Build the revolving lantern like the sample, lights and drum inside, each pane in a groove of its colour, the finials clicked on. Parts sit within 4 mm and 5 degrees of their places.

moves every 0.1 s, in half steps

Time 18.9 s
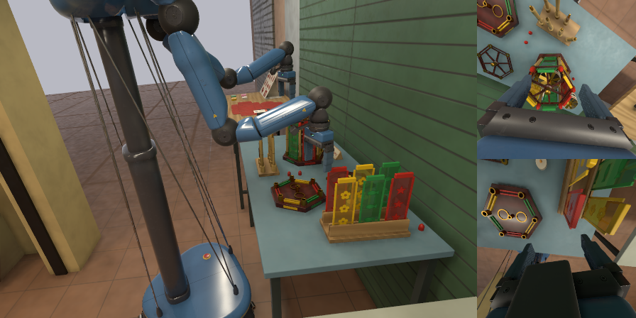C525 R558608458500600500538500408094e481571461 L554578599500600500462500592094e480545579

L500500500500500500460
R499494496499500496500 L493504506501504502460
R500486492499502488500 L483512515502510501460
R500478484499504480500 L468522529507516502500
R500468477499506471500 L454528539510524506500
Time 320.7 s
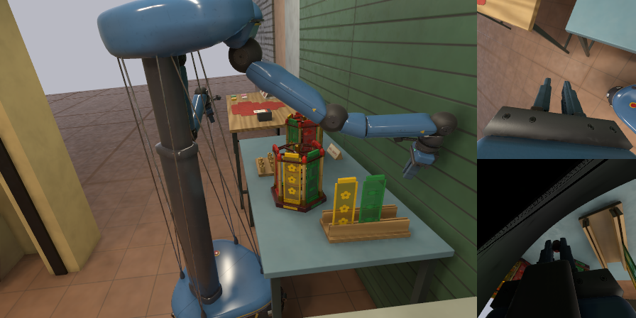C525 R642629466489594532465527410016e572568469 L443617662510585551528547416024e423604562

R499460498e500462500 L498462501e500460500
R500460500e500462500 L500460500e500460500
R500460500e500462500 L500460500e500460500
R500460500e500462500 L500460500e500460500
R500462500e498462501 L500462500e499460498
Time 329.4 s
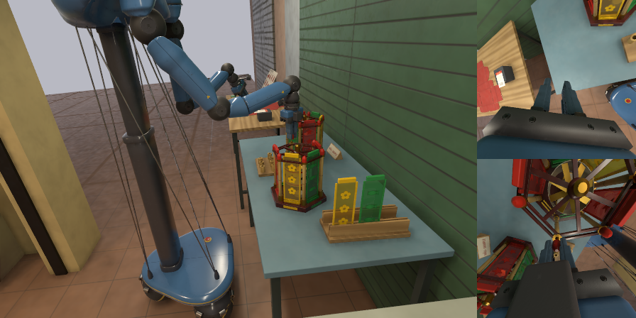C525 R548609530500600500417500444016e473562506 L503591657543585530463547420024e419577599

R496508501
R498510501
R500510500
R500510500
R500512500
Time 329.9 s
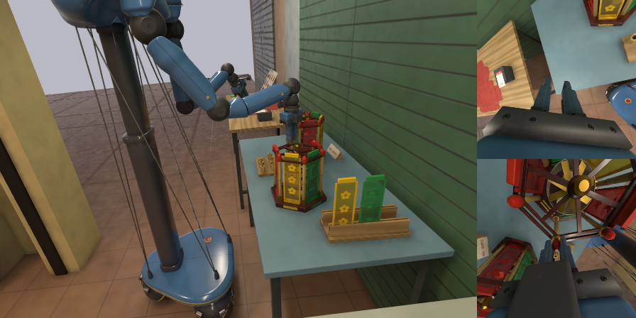C525 R547611531500600500417500444016e472562506 L503591657543585530463547420024e419577599

R500512500
R500510500
R500510500
R500510500
R498516499
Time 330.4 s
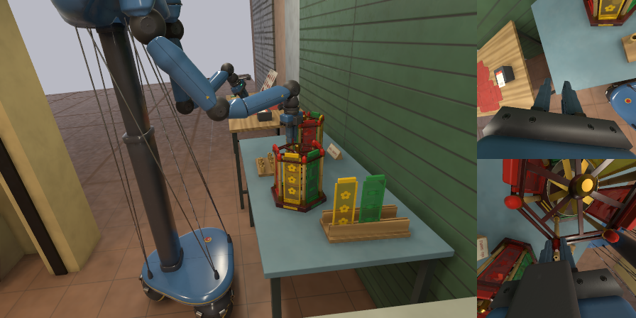C525 R548613531500600500417500444016e472562506 L503591657543585530463547420024e419577599

R498520499
R498526499
R504502499500500500500
R499500498501500502500
hold
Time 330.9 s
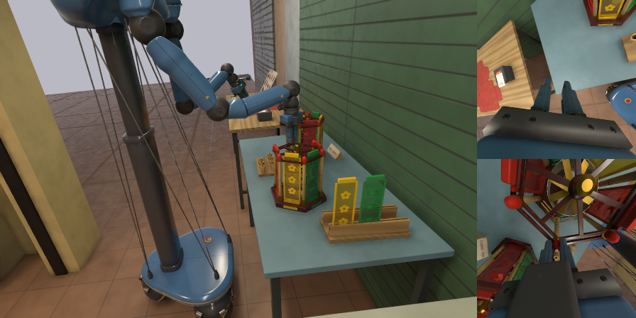C525 R548613531500600500417500444016e472562506 L503591657543585530463547420024e419577599

hold
hold
hold
hold
R500500500500500500516
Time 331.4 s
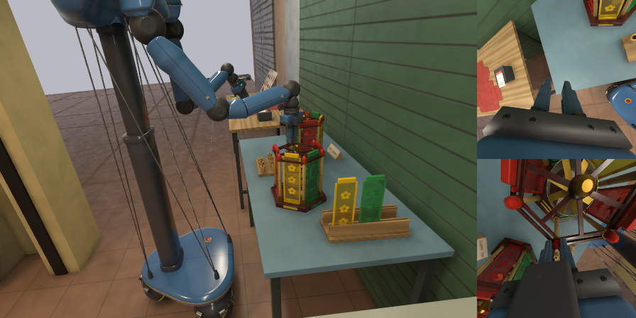C525 R548613531500600500417500444016e472562506 L503591657543585530463547420024e419577599

R498500499
hold
hold
hold
hold
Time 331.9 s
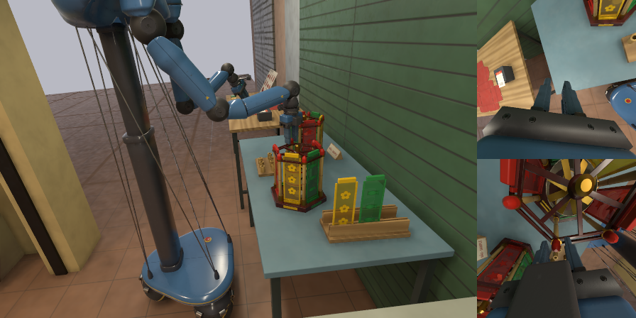C525 R547614530500600500417500444032e471563506 L503591657543585530463547420024e419577599

hold
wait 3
R501500502
hold
hold
hold
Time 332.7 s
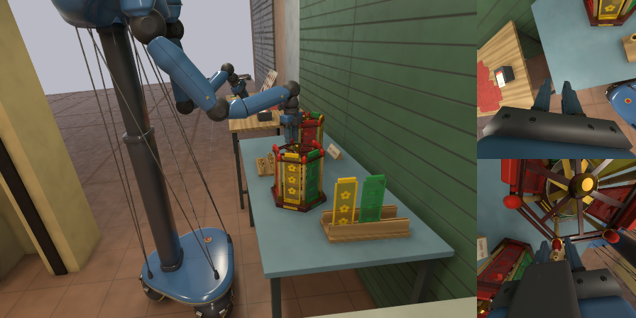C525 R548614531500600500417500444032e472562506 L503591657543585530463547420024e419577599

R500480500
R500458500498500501492
R500448500
R499450498502502499500
R503468495506512498500
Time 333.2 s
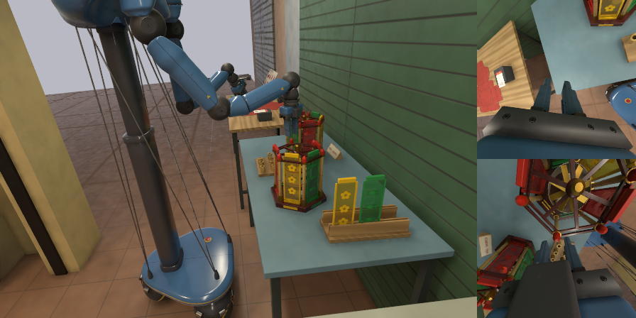C525 R548603530500600500417500445024e473562507 L503591657543585530463547420024e419577599

R508486492511522495500
R513494480513530495500
R519494468515532494500
R524494458514534492500
R527494454514534492500
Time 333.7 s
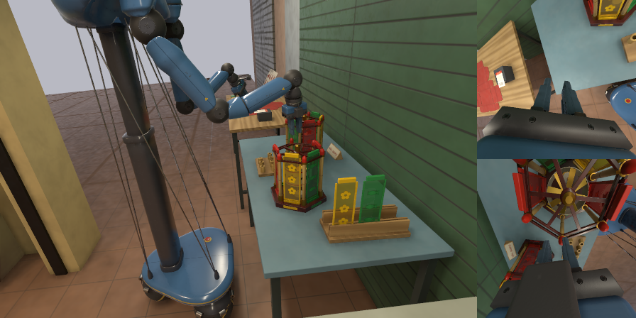C525 R552601524508599512405511470024e472563501 L503591657543585530463547420024e419577599

R528494449514532492500
R529494447514532492500
R529496445514534492500
R529496445514534492500
R528496443513532493500
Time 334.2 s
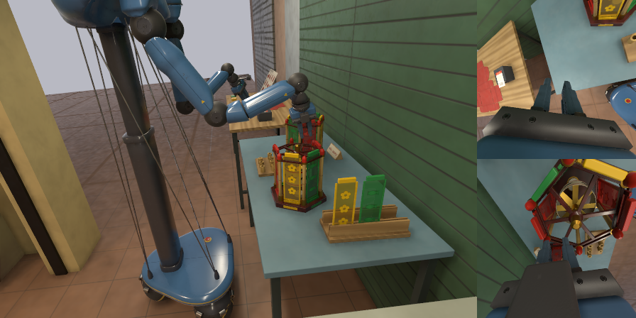C525 R560600509520596521402520504024e471564493 L503591657543585530463547420024e419577599

R528498443513532493500
R528498443514534492500
R528498441514534492500
R528500441514532492500
R528500441514532492500
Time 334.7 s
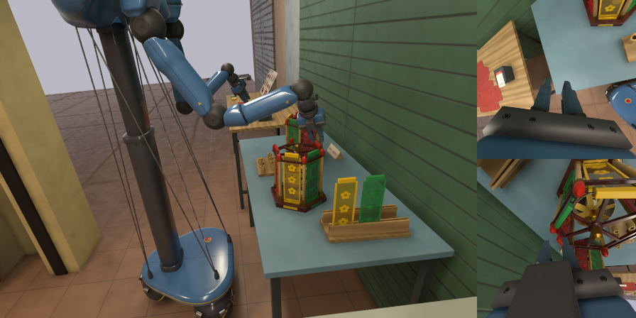C525 R568599493534591525410523537024e471564486 L503591657543585530463547420024e419577599

R525500440514534492500
R525500440513534493500
R525502440513532493500
R527500437514532490500
R525502438514534490500
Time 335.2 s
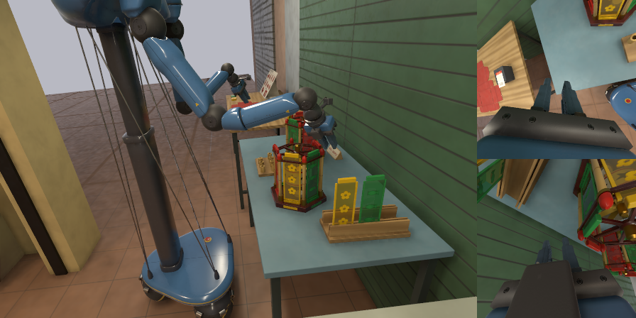C525 R575599478547585525426522564024e471564480 L503591657543585530463547420024e419577599

R525502438514534492500
R525500438514534492500
R524500436514534490500
R523502436514532490500
R523502438513532493500
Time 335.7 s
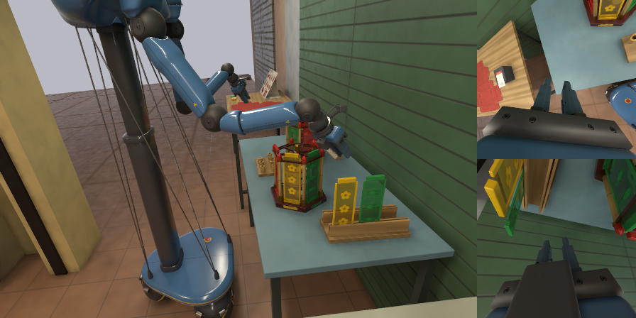C525 R583600458562576518455516588024e471562475 L503591657543585530463547420024e419577599

R523502436513534493500
R523502436514534490500
R523504436514532490500
R524508440514530492500
R520510449513528493500
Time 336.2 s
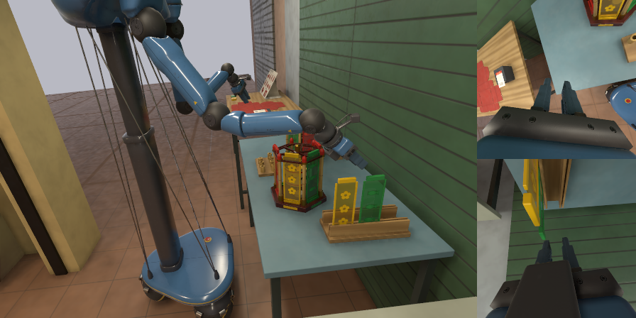C525 R589602441572569507486505599024e474559469 L503591657543585530463547420024e419577599

R515508461509522494500
R508506475505514497500
R505502488
R501502496500502500500
hold
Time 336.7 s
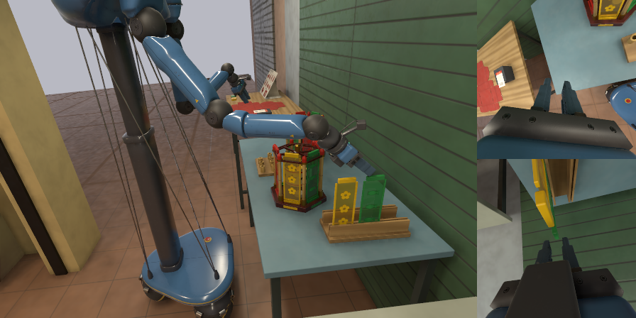C525 R592603434574567502498500600024e476557467 L503591657543585530463547420024e419577599

hold
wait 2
R508508500500502500500
R518518499
R527524499
R529524501
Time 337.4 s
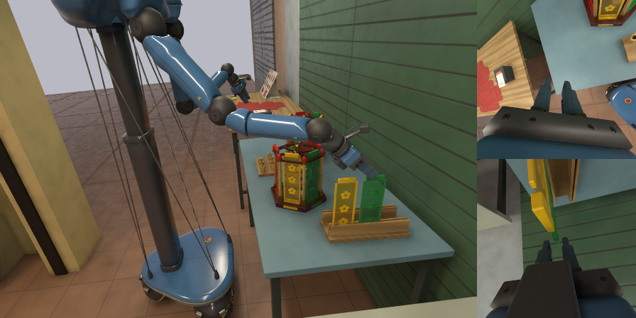C525 R595606434574567501498500600024e480553466 L503591657543585530463547420024e419577599

R525520502
R516514500
R508506500
hold
hold
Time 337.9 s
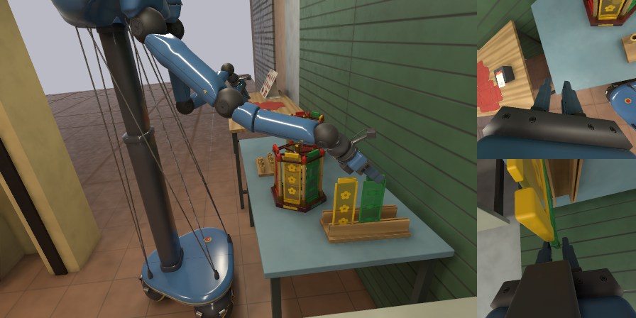C525 R600610434574567501498500600024e486548465 L503591657543585530463547420024e419577599

R498500501500500500482
hold
hold
hold
hold
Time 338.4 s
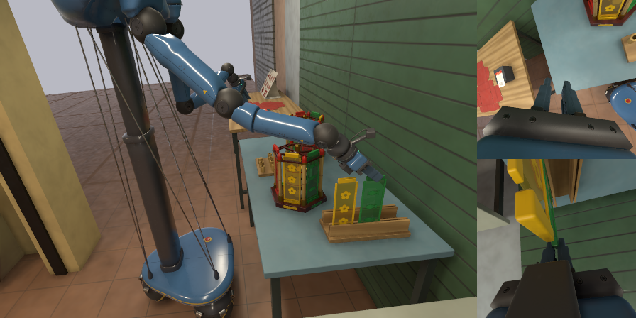C525 R599610434574567501498500600010e486548465 L503591657543585530463547420024e419577599

hold
hold
hold
R500480500500500500504
R500460500
R500448500
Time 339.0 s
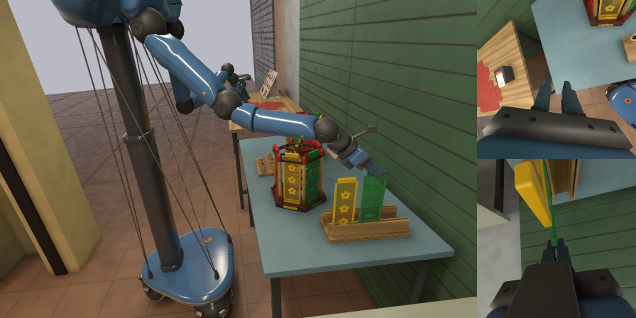C525 R600606434574567501498500600009e484550465 L503591657543585530463547420024e419577599

R498446501
R499440504501498498500
R501436512501494496500
R496430530500490494500
R487424553500488492500
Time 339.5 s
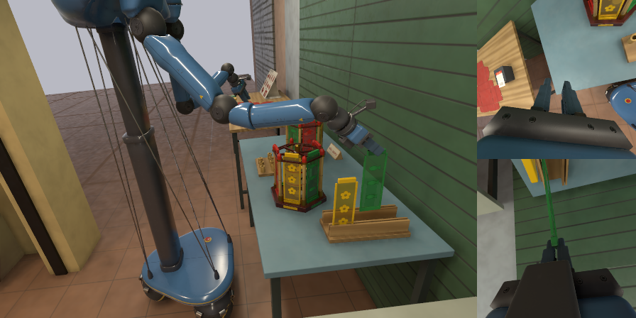C525 R599587439576564505493500600009e481553467 L503591657543585530463547420024e419577599

R476426566498486494500
R467432571497486497500
R459434573498488499500
R454436570498488499500
R454438568498486499500
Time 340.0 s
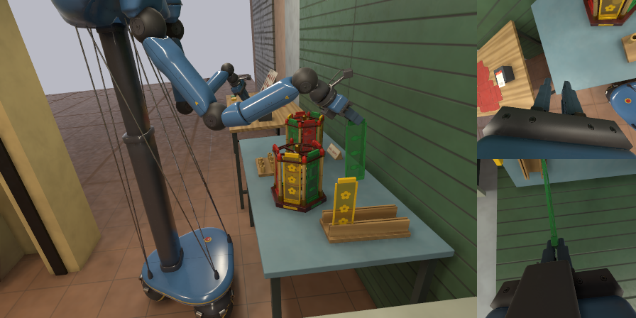C525 R588568459577562513481503598009e473561475 L503591657543585530463547420024e419577599

R454440568498486501500
R452440568498486501500
R450440569498486501500
R450442571498486501500
R449446573498488501500
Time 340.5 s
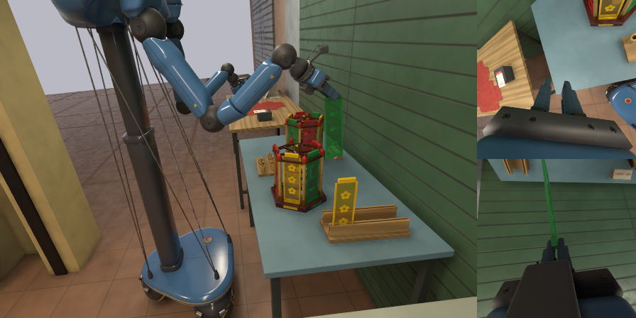C525 R574552478575563520469505595009e469564480 L503591657543585530463547420024e419577599

R446452578498488501500
R444462579501486502500
R441474582501486504500
R439484584501486504500
R437494585503486503500
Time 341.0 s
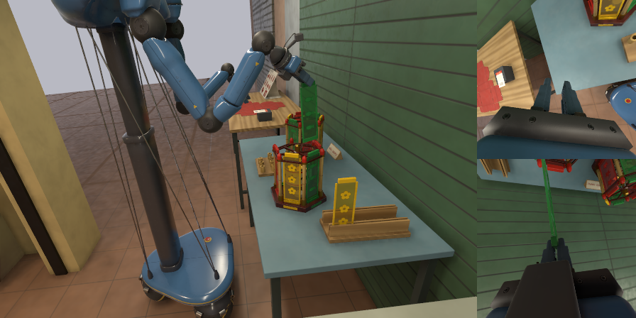C525 R559544498571564528460505591009e466567487 L503591657543585530463547420024e419577599

R436502587503486503500
R436512587503486505500
R439518582503486505500
R447524572502486506500
R457528557502486506500
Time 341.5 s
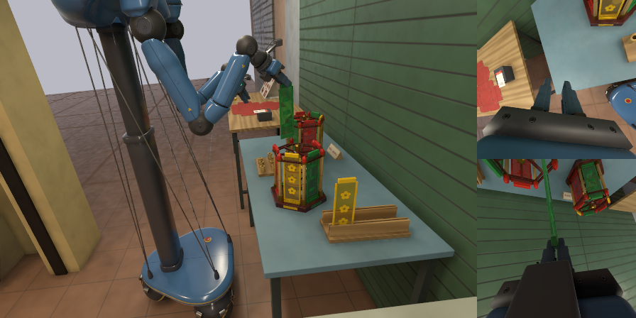C525 R541548521564567539447501585009e455571494 L503591657543585530463547420024e419577599

R474534534503490503500
R491536513502494501500
R499528502
R499516498
hold
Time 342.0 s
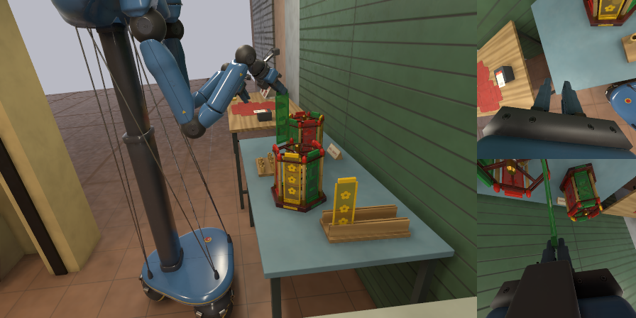C525 R539555524561567542444499583009e448574494 L503591657543585530463547420024e419577599

hold
hold
hold
hold
R502502499
R502506499498500501500
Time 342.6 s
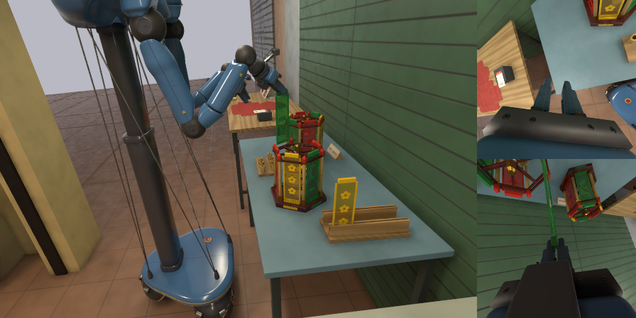C525 R539556524561567542444500583009e448574494 L503591657543585530463547420024e419577599

R502508499
R500510500
R500510500
R500510500499500498500
R498510501
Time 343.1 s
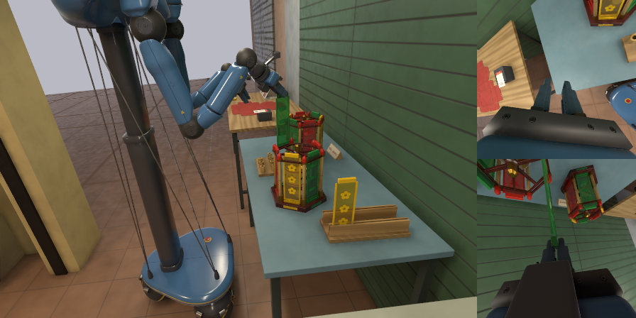C525 R539558524561567541444500583009e446574494 L503591657543585530463547420024e419577599

R498510501
R500510500
R500510500
R500508500
hold
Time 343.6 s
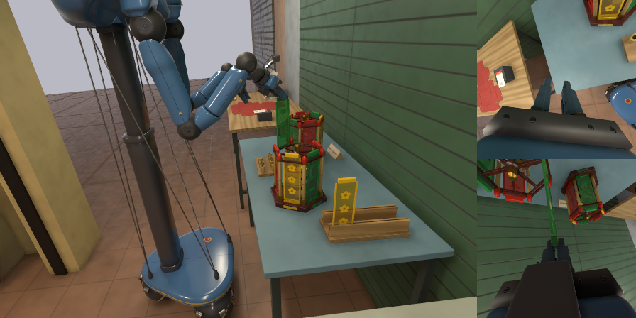C525 R539561524562567541444501583009e443575493 L503591657543585530463547420024e419577599

hold
hold
R498518501
R498540501
R498562501
